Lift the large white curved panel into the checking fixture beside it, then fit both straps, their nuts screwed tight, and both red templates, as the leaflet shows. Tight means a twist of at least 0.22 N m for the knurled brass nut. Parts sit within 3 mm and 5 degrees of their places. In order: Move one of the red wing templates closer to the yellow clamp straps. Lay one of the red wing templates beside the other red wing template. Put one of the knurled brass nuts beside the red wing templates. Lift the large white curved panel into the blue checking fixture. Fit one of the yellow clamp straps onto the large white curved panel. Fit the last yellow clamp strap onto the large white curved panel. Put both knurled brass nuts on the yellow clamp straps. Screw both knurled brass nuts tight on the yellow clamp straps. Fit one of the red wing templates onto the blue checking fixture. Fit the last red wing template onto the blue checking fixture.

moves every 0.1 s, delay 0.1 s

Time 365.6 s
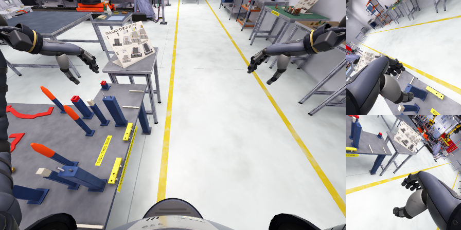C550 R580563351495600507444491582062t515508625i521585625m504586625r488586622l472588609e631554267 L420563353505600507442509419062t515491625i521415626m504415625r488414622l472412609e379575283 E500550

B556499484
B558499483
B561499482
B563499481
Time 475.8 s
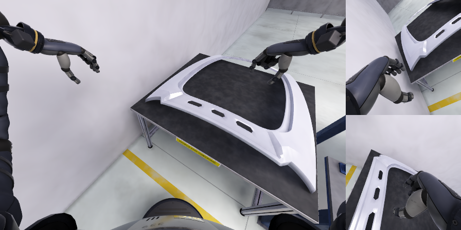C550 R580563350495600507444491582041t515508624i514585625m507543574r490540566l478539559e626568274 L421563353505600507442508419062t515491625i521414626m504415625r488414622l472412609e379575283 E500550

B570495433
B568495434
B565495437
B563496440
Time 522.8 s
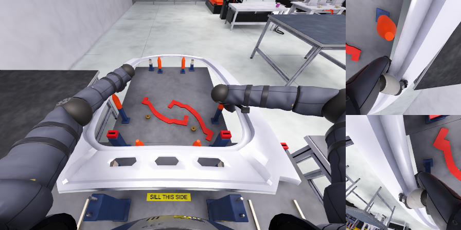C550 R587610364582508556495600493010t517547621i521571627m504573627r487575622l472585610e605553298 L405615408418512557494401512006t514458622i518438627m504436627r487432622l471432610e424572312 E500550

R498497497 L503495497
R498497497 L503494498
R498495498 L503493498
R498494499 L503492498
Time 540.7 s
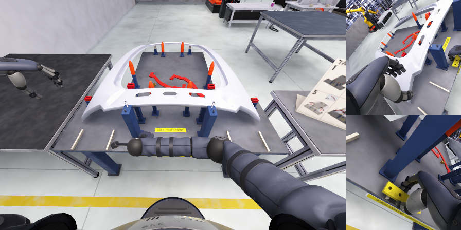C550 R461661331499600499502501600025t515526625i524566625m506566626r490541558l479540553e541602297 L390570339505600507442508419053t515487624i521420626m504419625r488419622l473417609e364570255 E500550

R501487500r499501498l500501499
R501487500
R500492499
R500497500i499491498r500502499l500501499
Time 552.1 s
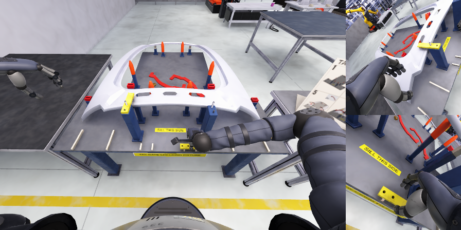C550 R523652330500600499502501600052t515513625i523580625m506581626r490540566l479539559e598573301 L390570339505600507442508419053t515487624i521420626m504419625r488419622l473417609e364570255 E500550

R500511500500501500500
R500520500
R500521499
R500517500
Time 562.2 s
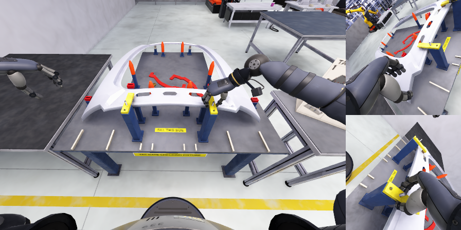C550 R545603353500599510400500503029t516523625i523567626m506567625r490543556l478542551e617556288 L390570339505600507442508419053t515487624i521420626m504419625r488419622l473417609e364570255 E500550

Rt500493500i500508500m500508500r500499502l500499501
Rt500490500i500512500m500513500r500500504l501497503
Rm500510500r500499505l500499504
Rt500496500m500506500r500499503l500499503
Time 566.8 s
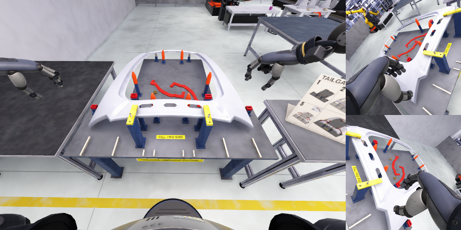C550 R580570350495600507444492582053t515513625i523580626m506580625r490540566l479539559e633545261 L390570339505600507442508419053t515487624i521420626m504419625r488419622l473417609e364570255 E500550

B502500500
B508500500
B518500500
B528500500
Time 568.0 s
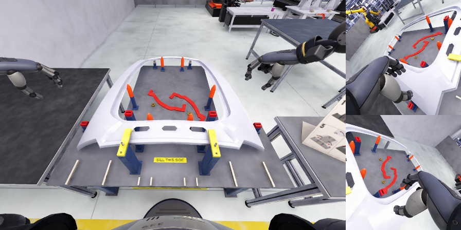C550 R580570350495600507444491582053t515513625i523580626m506580625r490540566l479539559e633545264 L390570339505600507442508419053t515487624i521420626m504419625r488419622l473417609e364570259 E500550

B566500499
B562500499
B557500500
B550500500
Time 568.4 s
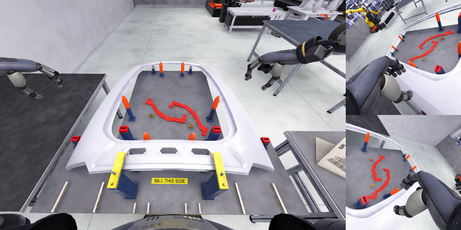C550 R580570350495600507444492582053t515513625i523580626m506580625r490540566l479539559e633545263 L390570339505600507442508419053t515487624i521420626m504419625r488419622l473417609e364570257 E500550

B543500500
B534500500
B524500500
B514500500
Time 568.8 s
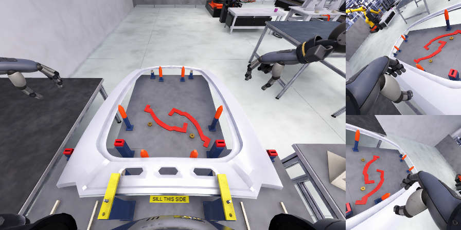C550 R580570350495600506444492582053t515513625i523580626m506580625r490540566l479539559e633545261 L390570339505600506442508419053t515487624i521420626m504419625r488419622l473417609e364570255 E500550

hold
hold
B500500500
Lt500501500i500498500
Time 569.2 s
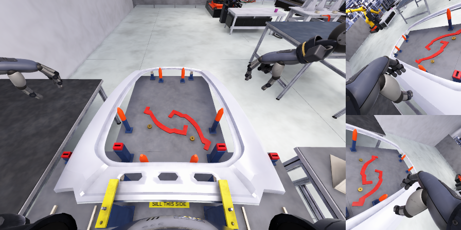C550 R580570350495600507444491582053t515513625i523580626m506580625r490540566l479539559e633545261 L390570339505600507442508419053t515487624i521420626m504419625r488419622l473417609e364570255 E500550

Lt500508501i501491501m500495501r500510497l500503500
Lt500517500i502482500m501486501r501531483l503522496
Lt500522499i502481500m502479501r502538463l506538481
Lt500518498i502484498m502480499r502528451l506538460
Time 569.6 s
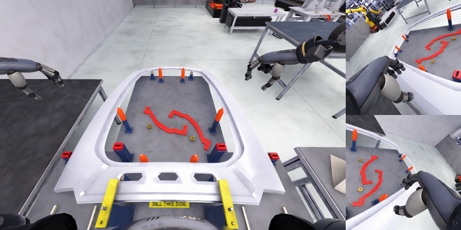C550 R580570350495600507444492582053t515513625i523580626m506580625r490540566l479539559e633545260 L390570339505600507442508419076t515498625i522406626m505410626r488441612l475431607e364570255 E500550

Lr501511463l501520459
Ll501505474
Lr500500495l501500491
R500501500 L500501501t500498501i500502501m500502500l501500497
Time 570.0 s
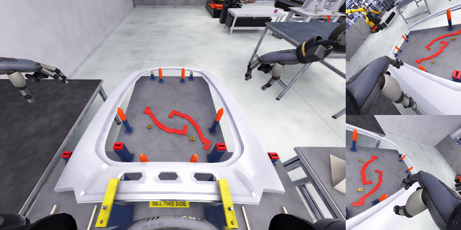C550 R580570350495600507444491582053t515513625i523580626m506580625r490540566l479539559e633545261 L390570339505600507442508419096t515512623i524394624m506394625r490460567l478461564e364570255 E500550

R492517500499503500500 L509514506499497500500
R481539502499507500500 L522532513499493500500t500495501l501500497
R473553503499509500500 L531544519499490500500t500498500i500502500m500501500r500500499
R472556504498510500500 L534548522499489500500t500490503i500507502m500507501r500499498l500500497
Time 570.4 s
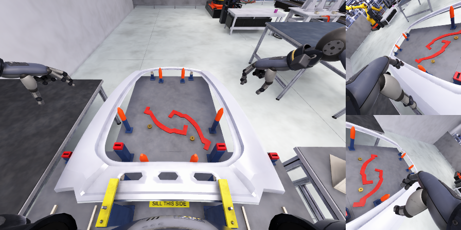C550 R575581351495600506449493586053t515513625i523580626m506580625r490540566l479539559e633548263 L396579343504600506448507415096t515509624i524396625m506396625r490460567l479461561e366576256 E500550

R473556503498511500500 L535550523499490500500t500496501i500505500m500505500r500499500l500500499
R472555502499510499500e491510521 L536551523499490500500t500496501i500502500m500501500
R472555502499510499500 L533547520499490500500t501488502i499506501m500505500r500500499l501500499
R473555503499510500500 L529541518500490500500t500500499i500503500m500504500r500501500l501500500
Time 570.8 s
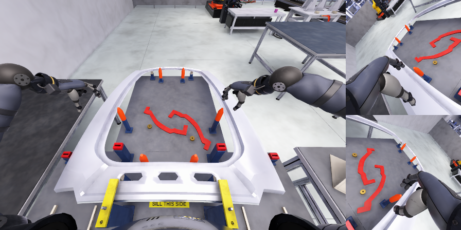C550 R562605352497600504463495593053t515513625i523580626m506580625r490540566l479539559e628553272 L411601352503600504462505408088t515504625i524402626m506400626r490459566l479461559e373587262 E500550

R473555502499510500500 L527539518500489501500
R473555502499510499500 L528540518499489501500t500505498m500504500r500500501l500500501
R473555503499511499500 L529540517499490500500t500499499i500502499m500505500
R473555503499511500500e472532525 L528540517499490500500t500496500
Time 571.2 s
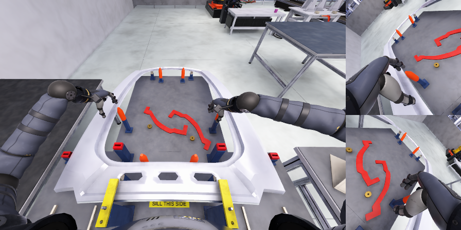C550 R550630353498600502478498597053t515513625i523580626m506580625r490540566l479539559e619565284 L423618360502600503477503403082t515502625i524405626m506406626r490460566l479461560e383598269 E500550

R473555503499510499500e469533523 L527540517499490501500t500496500i500504500m500505500
R473555502500510499500e466536520 L527539517500490501500t500495500i500505500m500505500
R474555502500510499500e465537516 L530543519500489501500i500505500m500505500
R476554502499510499500e463536512 L534548521499489501500t500496500i500505500m500505500
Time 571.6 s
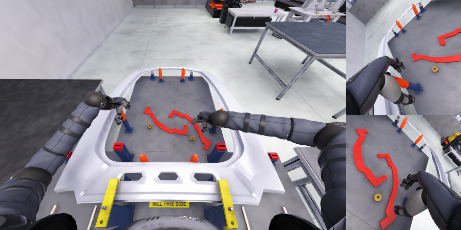C550 R539654355499600500493500600053t515513625i523580626m506580625r490540566l479539559e605580293 L436636368501600502492502400070t515497624i524411625m506413626r490460566l479461560e397608275 E500550

R482549502499507499500e468532506 L537554523499490501500t500496500i500505500m500504500
R491543501500503500500e478525500 L538557525500490501500t500496500i500505500m500504500
R498528500501501500500e489515498 L534553521500490501500t500496500i500505500m500504500
R501511499 L526544515500490501500t500496500
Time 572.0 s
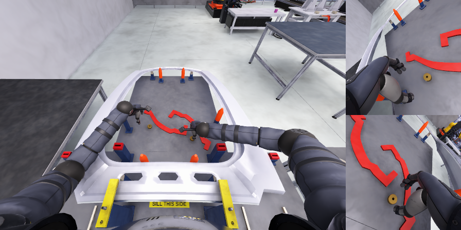C550 R532675355500600499501501600053t515513625i523580626m506580625r490540566l479539559e595591294 L452660377500600500508499400060t515492624i524417625m506418626r490460566l479461560e419614282 E500550

L515537509500493500500t500496500
L506533503t500496500i500502500m500502499
R499499500 L501521501t500499500i500501500m500500499
L499509500t500499500m500499500
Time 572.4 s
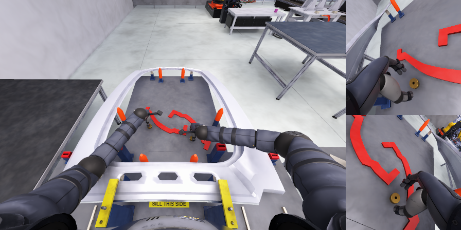C550 R532676355500600500502500600053t515513625i523580626m506580625r490540566l479539559e595592294 L458675381500600499515499401052t515488624i524420625m506421625r490460566l479461560e427616284 E500550

Li500499500
Lt500499500
hold
hold
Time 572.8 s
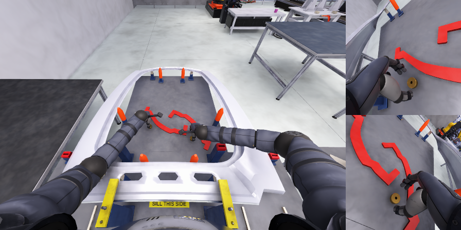C550 R532676355500600500502500600053t515513625i523580626m506580625r490540566l479539559e595591294 L457676381500600499515499401053t515487624i524420625m506419625r490460566l479461560e427616284 E500550

hold
R500500501 L500499501
hold
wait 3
Le492494505
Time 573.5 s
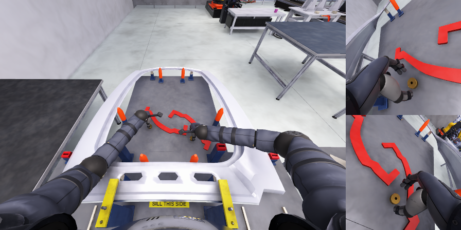C550 R532676356500600500501500600053t515513625i523580626m506580625r490540566l479539559e595591294 L457676381500600499515499401053t515487624i524420625m506419625r490460566l479461560e428616284 E500550

Le485489509
Le484487511
L500500500500500500500e485486511
L500500500e487485511
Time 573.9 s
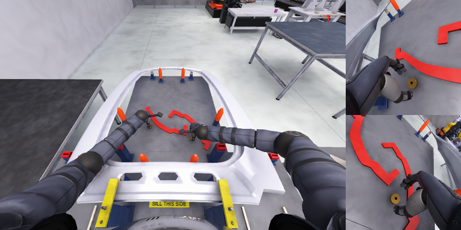C550 R532676356500600500501500600053t515513625i523580626m506580625r490540566l479539559e595592294 L458676381500600500515500401053t515487624i524420625m506419625r490460566l479461560e421610289 E500550

Le488485511
Le489484512
Le490483512
Le493487509
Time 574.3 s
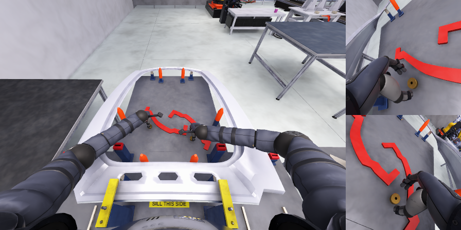C550 R532676356500600500501500600053t515513625i523580626m506580625r490540566l479539559e595592294 L458676381500600500515500401053t515487624i524420625m506419625r490460566l479461560e417603294 E500550

hold
hold
hold
R500510500 L500510499
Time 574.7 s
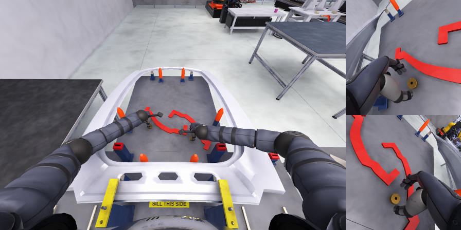C550 R532676356500600500502500600053t515513625i523580626m506580625r490540566l479539559e595591294 L458676381500600500515500401053t515487624i524420625m506419625r490460566l479461560e416602295 E500550

R500520500 L500520500
R501521500 L500521500
R500517500 L500516501
R500514500 L500512500
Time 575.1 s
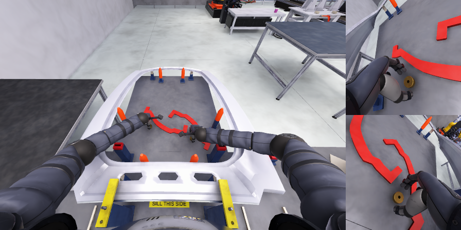C550 R532683356500600499501501600053t515513625i523580626m506580625r490540566l479539559e592596293 L457683381500600499515499401053t515487624i524420625m506419625r490460566l479461560e420604294 E500550

R500511499 L500510499
R500506499 L500506499
hold
hold
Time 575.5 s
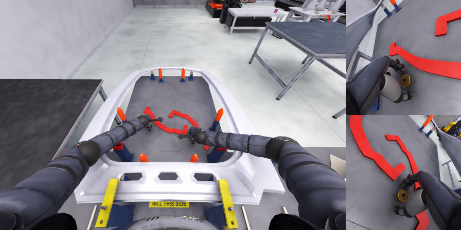C550 R532687355500600500502500600053t515513625i523580626m506580625r490540566l479539559e590597292 L457687381500600500515500401053t515487624i524420625m506419625r490460566l479461560e422605294 E500550

Rt500504500i500496500m500496500 Lt500496500i500504500m500504500
Ri500495500m500495500 L500500500t500495500i500505500m500505500
Rt499504500i500495500m500495500 Lt500495500i500505500m500505500
Rt499505499i500495500m500495500 Lt500496500i500505500m500505500
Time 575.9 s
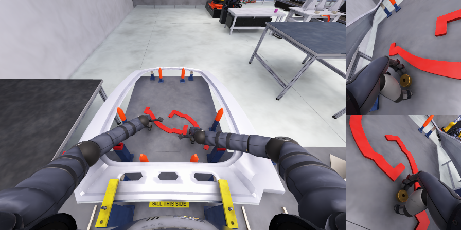C550 R532687355500600500501500600045t515516625i523576626m506576625r490540566l479539559e590597292 L457687381500600500515500401044t515483625i524424625m506424625r490460566l479461560e422605294 E500550

Rt500505499i500494500m500495500 Lt500496500i500505500m500505500
Rt500505500i500494500m500495500 Lt500496500i500505500m500505500
Rt500504500i500494500m500495500 Lt500496500i500505500m500505500
Rt500504500i500494500m500495500 Lt500496500i500505500m500505500
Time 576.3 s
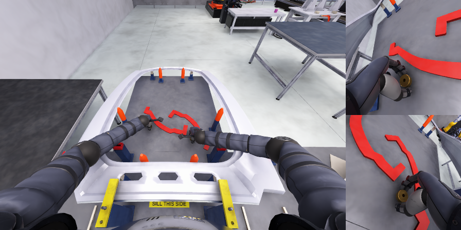C550 R532687355500600500501500600032t515522625i523569626m506570625r490540566l479539559e590597292 L458687381500600500515500401033t515478625i524430625m506430625r490460566l479461560e422605294 E500550

Rt500505500i500494500m500495500 Lt500495500i500505500m500505500
Ri500494500m500498500 Lt500495500i500501500m500505500
Rt500505499i500497499m500498499r500500499 Lt499500500m500502500
Rt501512497i499495498m500495498r500500497l500501498 Lt500492498i499505499m500503499r500500499l500500499
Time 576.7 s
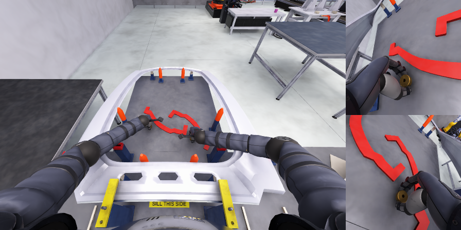C550 R532687356500600500502500600028t515523625i524565626m506567626r490540566l479539559e590597292 L458687381500600500515500401029t515476625i524432626m506434626r490460566l479461560e422605294 E500550

Rt502520494i499491496m500491496l500500497 Lt501485496i499509498m500506497r500500497l501500497
Rt502520494r500500497
Rt502520494i498489497m499489496r500500497l501500498 Lt501485496i499509498m500507497r500500497l501499497
Rr500500497l501501498 Lr500500497l501500497
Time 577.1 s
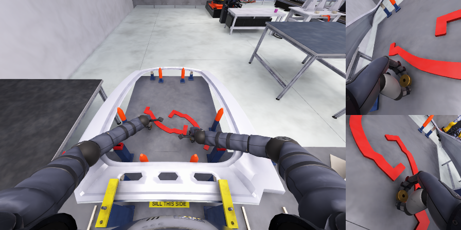C550 R532687355500600500502500600025t515526624i524565625m506567625r490540562l479539556e590597292 L458687381500600500515500401026t515475624i524433626m506434625r490460563l479461557e422605294 E500550

Rr500500497l501501498
Rr500500497l500500498 Lr500500497l500500498
R500499500 L500499500
R500496500r500501497l500500498 L500496500t501484496r500499497l500500498
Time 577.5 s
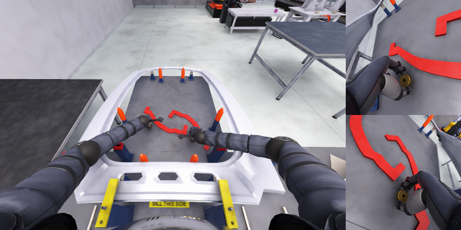C550 R532687355500600500501500600025t515525624i523565625m505566625r490540559l479540554e590597292 L458687381500600500515500401026t515475624i524433626m506434625r490460560l479460554e422605294 E500550

R500493500e503493503 L500493500i499509497l500499498
R500490500 L500490500m500508497r500499498
R500489500r499501499l500501499 L500489500t502484496r500499498l500499499
R500487500 L500487500t502482495i498510497l500499499
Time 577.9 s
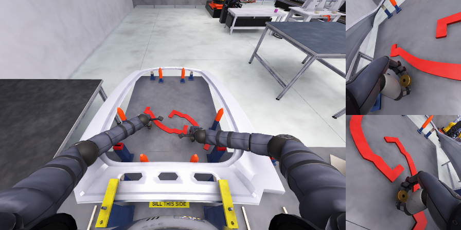C550 R532683355500600500501500600025t515525624i523565625m505566625r490541557l479540552e592595293 L458684381500600500515500401026t515475624i524434625m506435625r490459557l478459552e420604294 E500550

R501487500 L500487500t502480495m500509497r500499499
R500492500r500502499l500501499 L500491500t502479494i498511497r499499499l500499499
hold
Lr500499499
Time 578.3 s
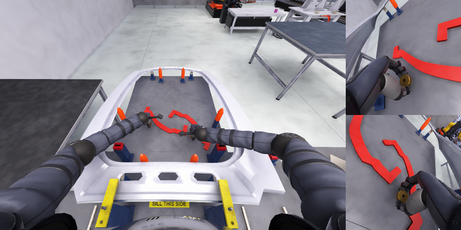C550 R532680356500600500502500600025t515525624i523565625m505566625r490543556l478542551e593594294 L458680381500600500515500401026t515475624i524433625m506435625r490458556l478458551e418604294 E500550

R500499499
R500499499
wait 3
Rt501520495 L501500500
hold
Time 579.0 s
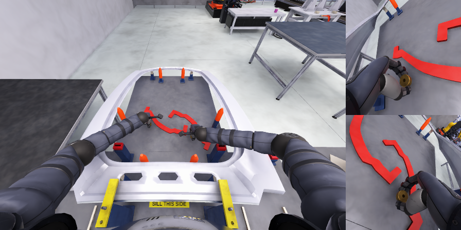C550 R532680356500600500502500600025t515525624i523564625m505566625r490543556l478542551e593594293 L458680381500600500515500401026t515475624i524433625m506435625r490457556l478458551e418604294 E500550

hold
hold
R503487500500499500500 L497486497500501500500e487493500
R509472499500497500500 L493471494500504500500
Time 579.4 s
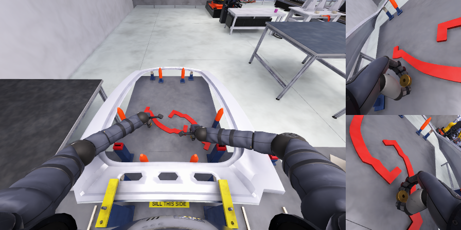C550 R533678355500600499501501600025t515525624i523564625m505566625r490543556l478542551e594592293 L457678381500600500515500401026t515475624i524433625m506435625r490457556l478458551e416603294 E500550

R519457498500493500500 L485457489500508500500
R526449497500490500500e538462493 L480449483500512500500
R530445497500489500500e538457490 L476445481500514500500t503479494
R530446497499489500500e536459485 L476445481499515499500
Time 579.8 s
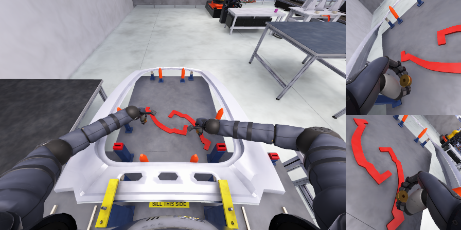C550 R543658355500600500488500599025t515525624i523564625m505566625r490543556l478542551e609578290 L449658375499600501499501400026t515474624i524433625m506435625r490457556l478458551e397594290 E500550

R530446497499489500500e533461481 L476446482499514499500
R530446497500489500500e530462478 L477446482499514500500
R530446497500488501500e526464476 L477446481499515500500
R530447497499488501500e523468474 L477445481499515500500
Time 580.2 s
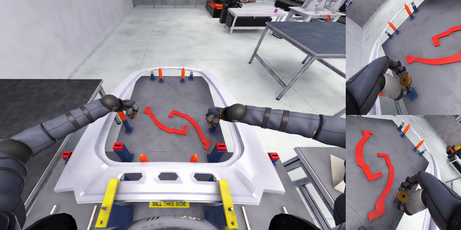C550 R556634353500600500471500596025t515525624i523564625m505566625r490543556l478542551e623561280 L439634367499600500477500403026t516474624i524433625m506435625r490457556l478458551e381580282 E500550

R530446498500489500500e521471472 L476445482500514499500
R530446498500489500500 L476446482500514499500
R530446498499489500500 L476446482499514500500
R530446498499489500500t501521494m501491497 L476445482499514500500
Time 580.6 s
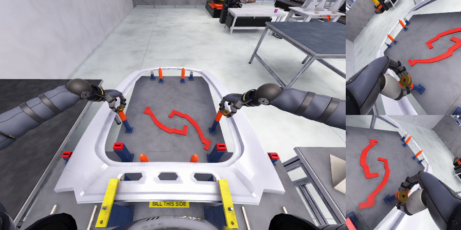C550 R569611352500600500456500590025t515525624i523564625m505566625r490543556l478542551e630551269 L429611359499600500458500409026t516474624i524433625m506435625r490457556l478458551e371567273 E500550

R530446497500489500500 L477445482499515499500
R528450497500489500500 L478449483500514499500
R518469499500493500500 L486468489500508500500
R506489500 L495488497499503500500
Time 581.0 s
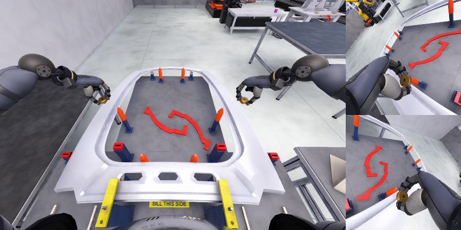C550 R579592351500600500443499582025t514525624i523564625m507567625r490543556l478542551e633548263 L420592353500600501442500418026t516474624i524433625m506435625r490457556l478458551e366560267 E500550

R500500501499500500500
L500500502
hold
hold
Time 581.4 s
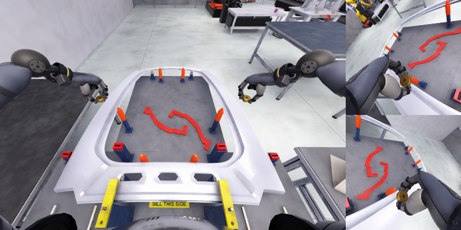C550 R579592351500600500443500582025t514525624i523564625m507567625r490543556l478542551e633548262 L420592352500600499442499419026t516474624i524433625m506435625r490457556l478458551e366560267 E500550

R501499498 L500499498
L500499499
Rt503520494m499490496
hold
